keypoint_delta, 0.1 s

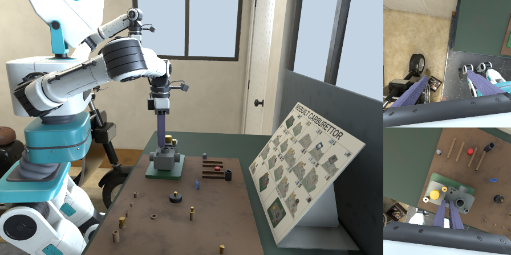R -100 344 932, 1 100 0, 17 0 -98, 12. L -279 137 1450, 0 100 0, 22 0 -98, 128. Base. Camera 455, 1 29 96, 100 -2 0

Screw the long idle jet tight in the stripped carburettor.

R499500499511500489489500513 L500500500 B500500500
